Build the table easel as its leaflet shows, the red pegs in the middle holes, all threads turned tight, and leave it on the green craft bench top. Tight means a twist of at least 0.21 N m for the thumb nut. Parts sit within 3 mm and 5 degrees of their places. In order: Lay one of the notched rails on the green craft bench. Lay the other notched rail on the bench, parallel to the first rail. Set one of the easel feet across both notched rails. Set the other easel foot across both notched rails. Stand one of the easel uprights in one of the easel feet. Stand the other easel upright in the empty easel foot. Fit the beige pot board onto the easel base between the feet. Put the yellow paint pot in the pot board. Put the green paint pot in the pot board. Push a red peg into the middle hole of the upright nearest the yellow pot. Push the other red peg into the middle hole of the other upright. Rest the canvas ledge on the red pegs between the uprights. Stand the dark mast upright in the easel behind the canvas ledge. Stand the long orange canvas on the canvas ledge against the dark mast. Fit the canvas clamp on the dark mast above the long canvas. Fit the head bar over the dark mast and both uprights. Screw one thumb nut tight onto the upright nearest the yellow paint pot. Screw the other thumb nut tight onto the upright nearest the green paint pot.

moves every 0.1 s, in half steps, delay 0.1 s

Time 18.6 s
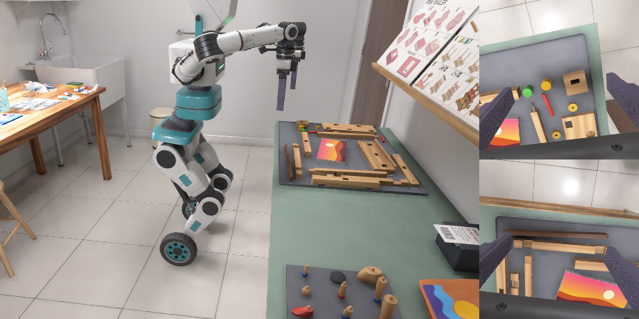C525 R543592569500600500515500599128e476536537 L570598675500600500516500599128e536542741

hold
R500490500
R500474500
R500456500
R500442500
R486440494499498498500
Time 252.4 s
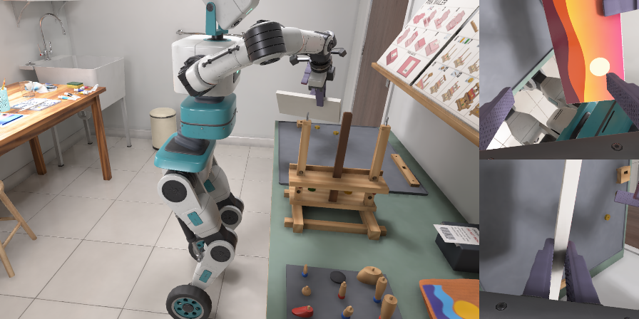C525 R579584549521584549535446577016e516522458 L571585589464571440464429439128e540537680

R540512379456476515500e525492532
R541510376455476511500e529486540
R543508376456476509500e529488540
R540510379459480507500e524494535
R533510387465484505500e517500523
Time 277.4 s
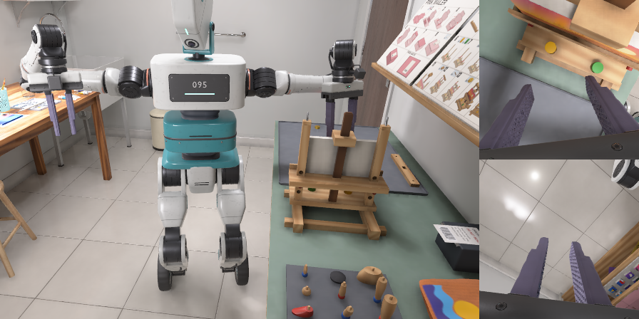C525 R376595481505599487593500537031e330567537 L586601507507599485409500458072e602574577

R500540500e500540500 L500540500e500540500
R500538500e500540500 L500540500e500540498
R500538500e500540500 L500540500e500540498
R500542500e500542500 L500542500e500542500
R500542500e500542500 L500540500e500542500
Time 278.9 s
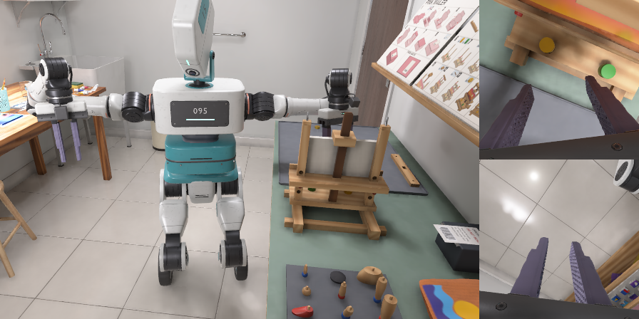C525 R376614481505599487593500537031e330587537 L586620507507599484409500459072e602594576

L525528559493518497500e479546575
L532536574493524497487e464548606
L539544591491528497500e441546626
L542548598489532498493e418534643
L543548604489534498500e399512640
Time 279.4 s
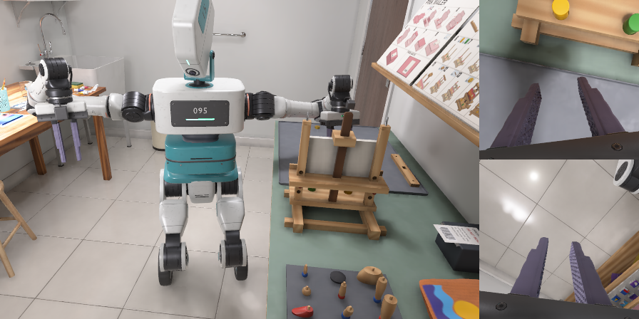C525 R376614481505599487593500537031e330587537 L595631529504597475402499482044e589608609

L543546604491534497500e395506618
L554544598491532497500
L568542585492530499500
L590530557494522501500
L611518527498512500497e533472482
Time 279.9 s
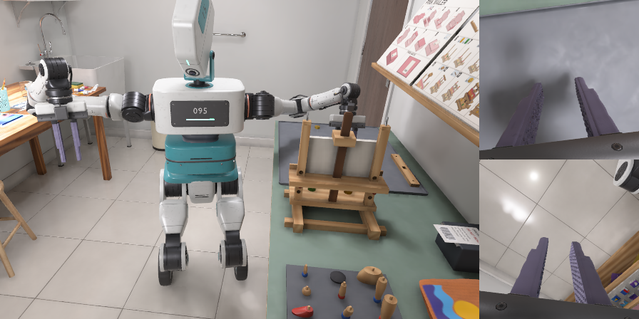C525 R376614481505599487593500537031e330587537 L610642552497594466400499508044e570611627

L624508502500506498500e555458466
L628504489e569462445
L627502483e571466432
L625500482e567470423
L617498483e566470413
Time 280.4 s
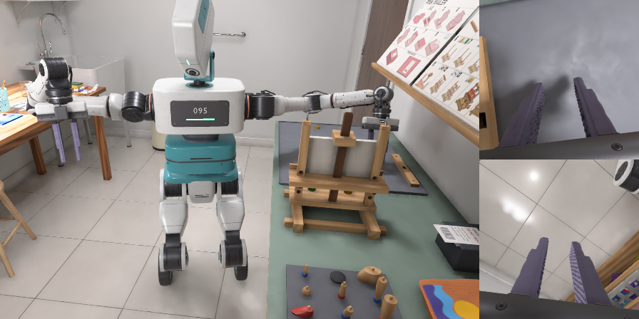C525 R376614481505599487593500537031e330587537 L644643553494594465401499513041e584603616

L609498484e556472407
L591498486
L573498487
L557498488
L539500489
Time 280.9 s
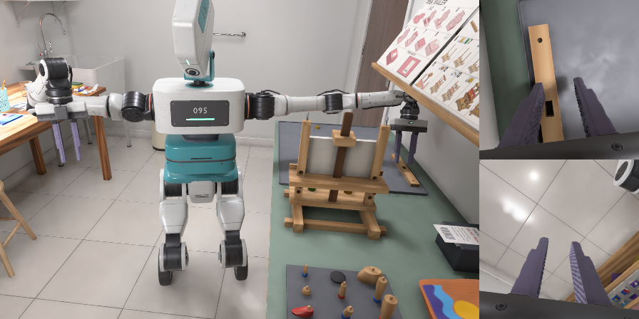C525 R376614481505599487593500537031e330587537 L670643550495594465401499512041e601593586

L521500490
L507500493
hold
hold
hold
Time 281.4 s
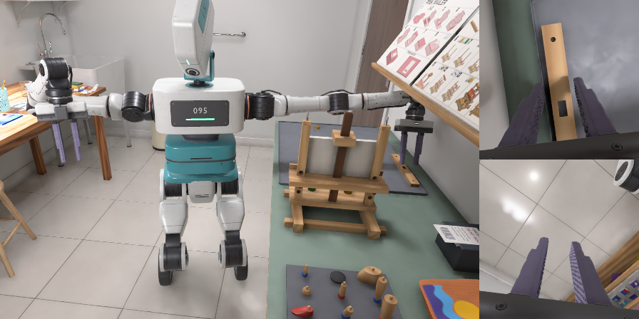C525 R376614481505599487593500537031e330587537 L673643549496594466401500512041e602591580

hold
L499514496
L499526494
L501526496
L500522500
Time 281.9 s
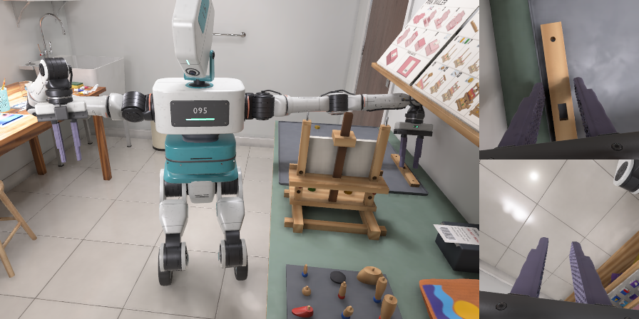C525 R376614481505599487593500537031e330587537 L673647548496594466401500512041e602592582

L500518500
L500514500
L500508500
hold
hold
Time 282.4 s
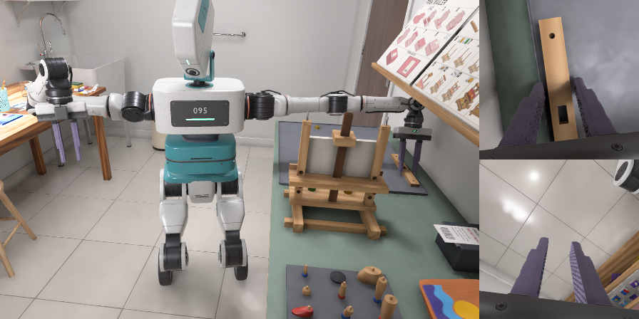C525 R376614481505599487593500537031e330587537 L673651548496594466401500512041e601593582

L500500500500500500460
hold
hold
hold
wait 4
L500484500
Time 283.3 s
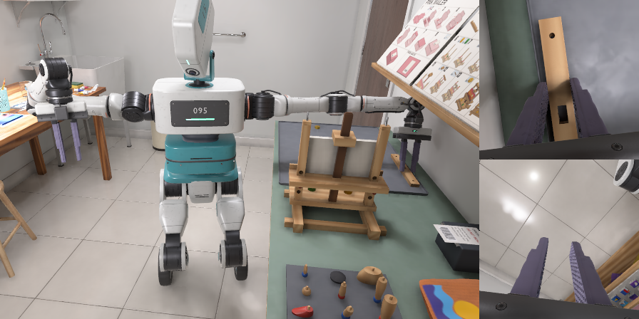C525 R376614481505599487593500537031e330587537 L673651548496594466401500512031e601593583

L498470500
L484466503500492500500
L469470508500482500500
L453478512500474500500e463524598
L441488511498470500500e458530595
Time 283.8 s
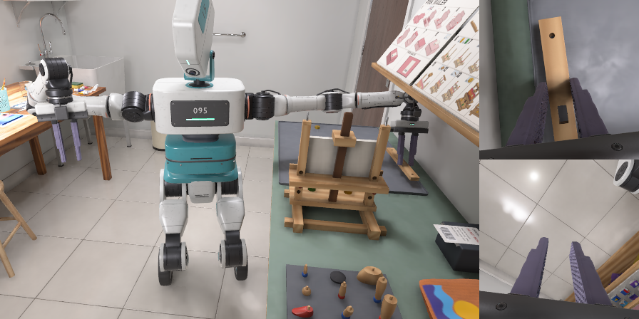C525 R376614481505599487593500537031e330587537 L668643550500594466400501503031e599594591

L431496512498466502500e449526590
L420498517498460502500e441526588
L412496520498456502500e434526583
L410496520498454502500e435520571
L414498518498456502500e439514558
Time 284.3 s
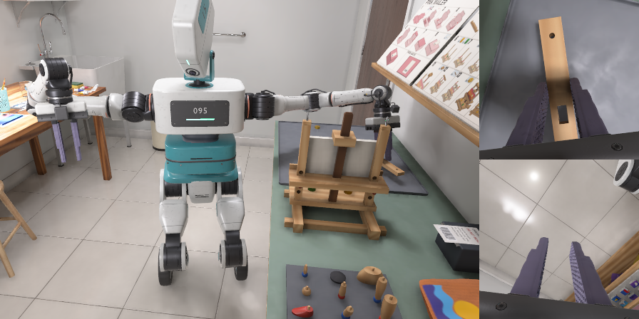C525 R376614481505599487593500537031e330587537 L647642554513594468406501465031e583601617

L426500515498462502500e447512544
L442502515500470502500
L463508509500480502500
L478514504500490502500
L490510502498496502500
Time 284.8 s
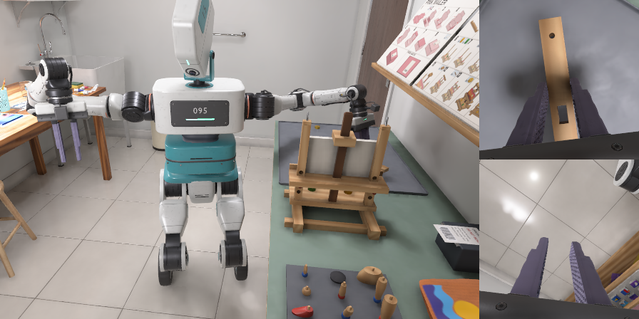C525 R376614481505599487593500537031e330587537 L631643558521594473420501440031e570604629

L498504500
hold
hold
L500520500
L500538502
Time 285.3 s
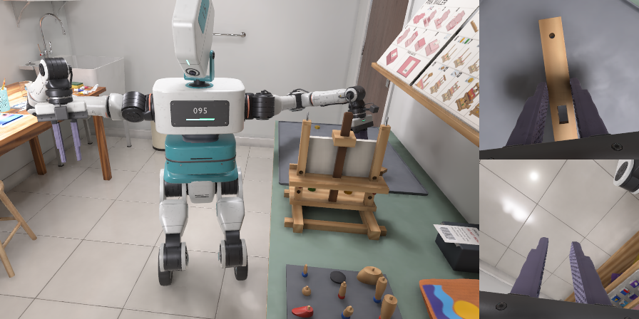C525 R376614481505599487593500537031e330587537 L630645558521594472421500439031e568605630

L500534502500498500500
L500518500
L500506500
hold
hold
L500504500500500500515
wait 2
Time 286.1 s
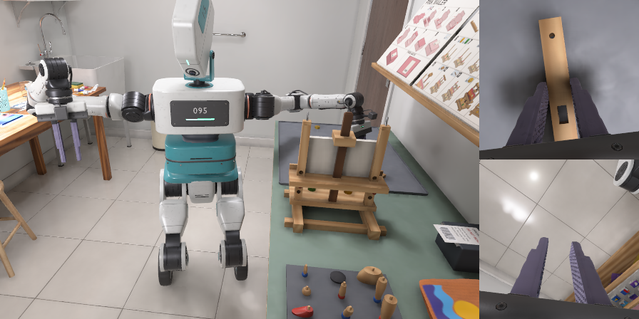C525 R376614481505599487593500537031e330587537 L630651558521594473421500438031e567606630

hold
hold
hold
L500490500
L500474500e506498497
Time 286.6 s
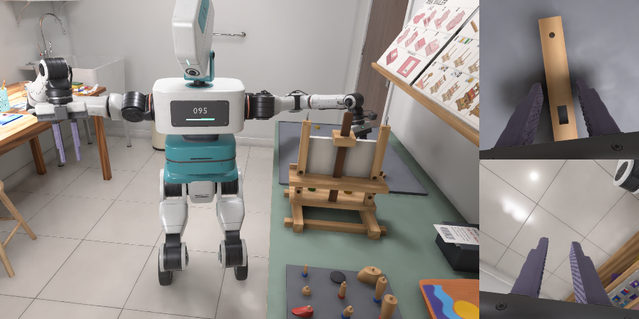C525 R376614481505599487593500537031e330587537 L630651558521594473421500438046e567606630

L498458500502500502503e513490494
L496442503505500503500e521476490
L490440512514500512506e535456481
L482450526526500522500e544436474
Re500500502 L479466528533500525505e541422470
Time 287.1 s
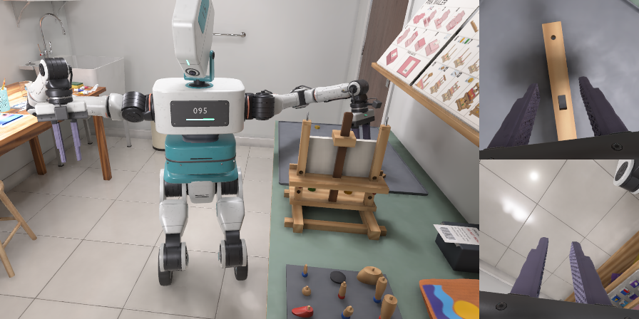C525 R376614481505599487593500537031e330587537 L629638560515597480421500438055e572601628

L480482526531500523500e532424472
L485502517521500516500e517444481
L494522509510500508500e501458494
L499524504e492476503
L500512500
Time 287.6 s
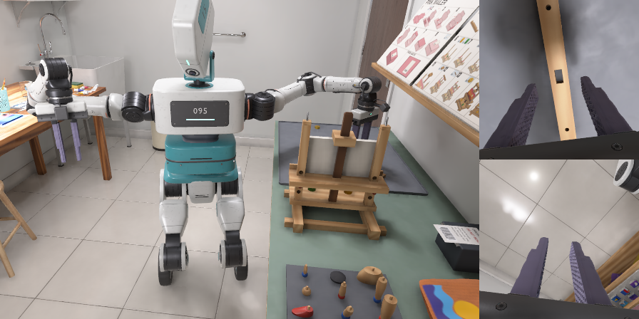C525 R376614481505599487593500537031e330587537 L625637566500600500422500438060e578582623

hold
L500500500
hold
L500510500
L500528500
L502540500
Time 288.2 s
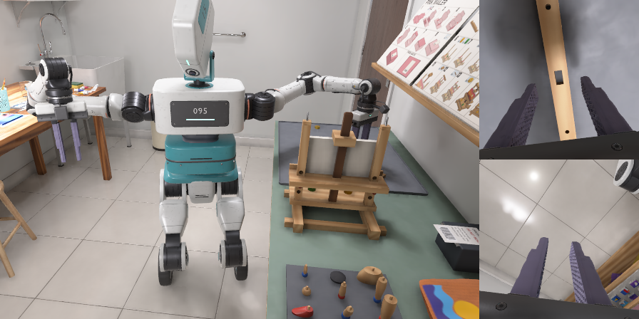C525 R376614481505599487593500537031e330587537 L625639565500600500421500438060e578583623

L500542500
L500540500
L500538500
L500532500
L500522500
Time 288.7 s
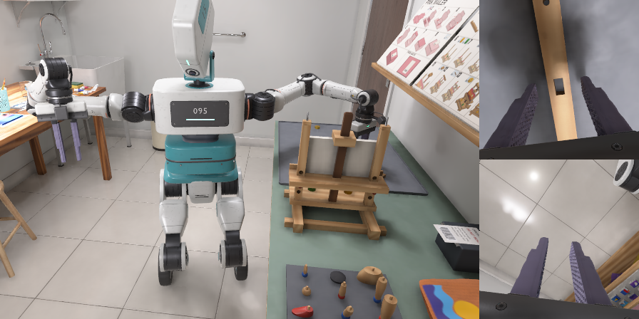C525 R376614481505599487593500537031e330587537 L625651565500600500421500438060e577585624

L500514500
hold
hold
L500498500500500500460
L500500500500500500460
L500500500500500500460
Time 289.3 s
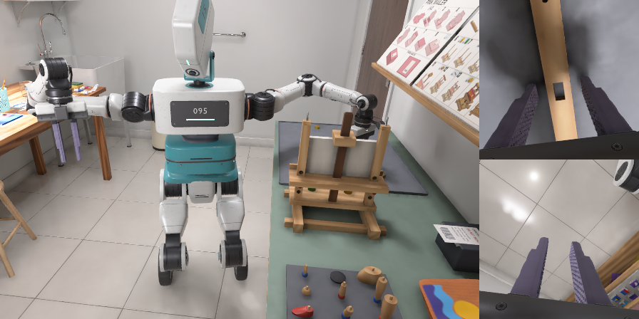C525 R376614481505599487593500537031e330587537 L625653565500600500421500438060e577585624

Le502510500
L500500500500500500460
R500500500
L500500500
hold
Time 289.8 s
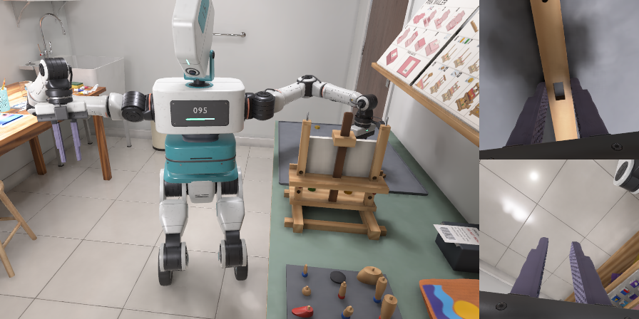C525 R376614481505599487593500537031e330587537 L625653565500600500421500438031e577586624

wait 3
L500486500
L500468500
L497454496
L492444491500496500500
L481440473500490500500
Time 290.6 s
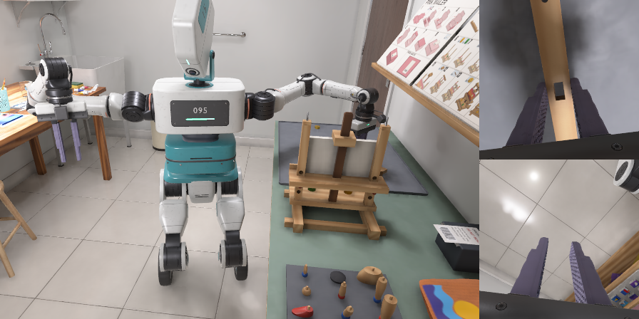C525 R376614481505599487593500537031e330587537 L624644564500600500422500437031e577583623

L465438453500482500500
L452438437500474500500
L444438427500470502500e526464463
L439436422500468502500e521440458
L437436420500468502500e514428455
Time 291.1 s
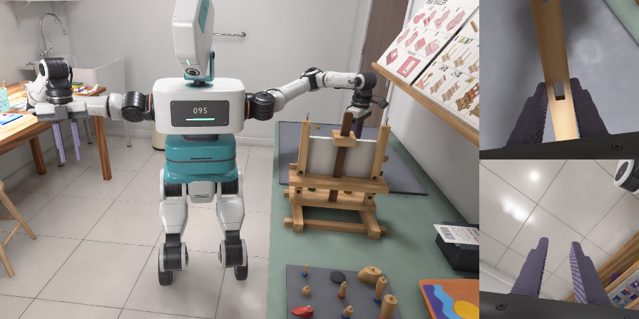C525 R376614481505599487593501537031e330587537 L613628549500600500437500422031e582577618

L439436420498468500500e515436447
L438438418498468500500e514440441
L438436418498466502500e511438435
L439436420498466502500e508442431
L444440425498470500500
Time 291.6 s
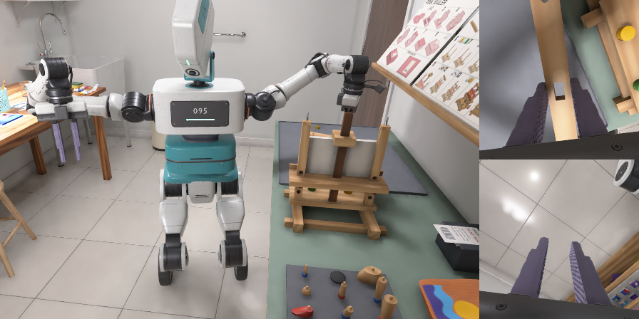C525 R376614481505599487593501537031e330587537 L595610527500600501465501406031e586559602

L451446432498474500500
L459454442498478500500
L468464455496482501500
L478474467496486501500
L486482476498490500500
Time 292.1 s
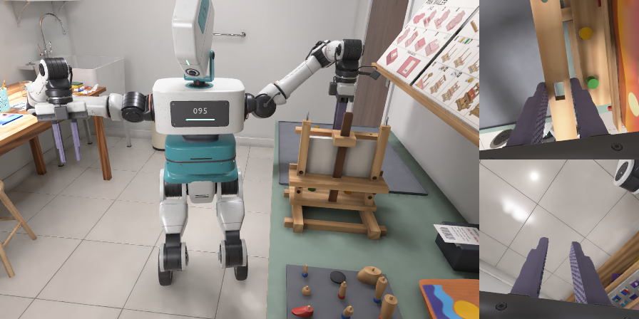C525 R376614481505599487593501537031e330587537 L584598512500600500485500401031e584545586

L492490487
L497496496500498500500
hold
L502500500
hold
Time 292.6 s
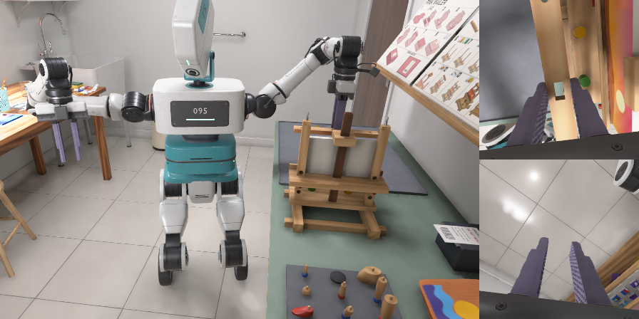C525 R376614481505599487593500537031e330587537 L582596509500600500489500401031e582542583

R500494500e500494500 L500492500e500492500
R500482500e500482500 L500480500e500480500
R500468500e500470500 L500468500e500468502
R500458500e500460498 L500460500e500460500
R500450500e502452498 L500450500e498456500
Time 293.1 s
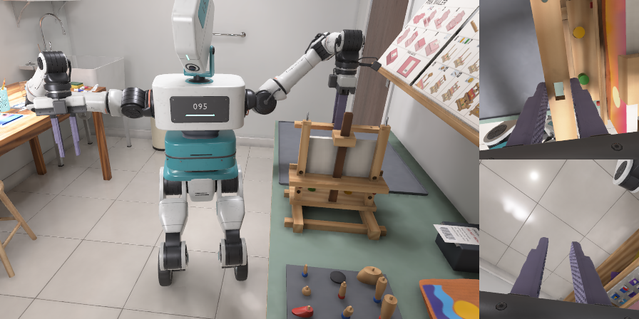C525 R376607481505599487593500537031e330580537 L582589509500600500489500401031e582536583

R500450500e502454498 L500450500e496456501
R500456500e500460500 L500456500e498460500
R500462500e500462500 L500460500e500462500
R500464500e500462500 L500462500e500462502
R500464500e500462500 L500462500e500462502
